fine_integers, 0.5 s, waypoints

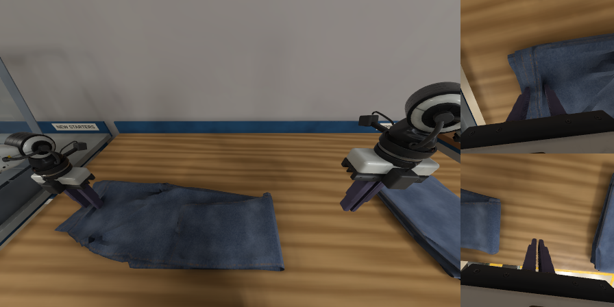R 371 -304 151, 0 0 -100, -5 -100 0, 6. L 454 488 19, 1 1 -100, -7 -100 -1, 38. Base. Head 0 40. Camera 154 0 504, 77 0 -64, 0 -100 0
37055,-30377,15144,-31365,784,12,600,45414,48762,1933,-31294,1064,-78,3822,0,0,0,17,6997

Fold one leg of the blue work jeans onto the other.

37091,-30353,15145,-31369,784,20,800,45297,47822,1527,-31362,1045,-54,2681,6,-2,3,14,6996
